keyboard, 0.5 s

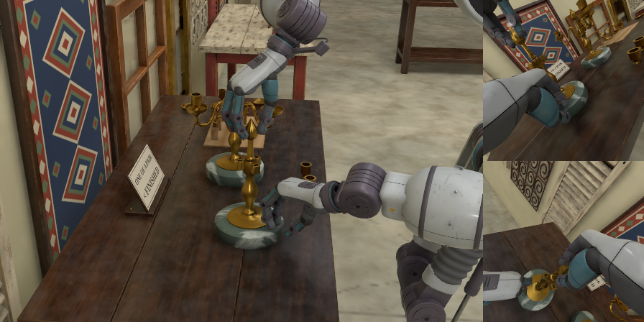R 27 480 1185, 0 100 2, -93 1 -38, 24, tips 20 36 154, 30 81 155, 5 79 154. L 98 693 1136, -32 92 22, 74 39 -55, 14, tips 21 -41 153, 30 -75 155, 6 -76 154. Camera 741, 0 43 90, 100 -1 0

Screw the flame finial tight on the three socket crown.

R> f1 w3 q42 z8 thumb -1 -4 -1 index 0 3 0 middle 0 5 0 L> x1 index 0 0 -1
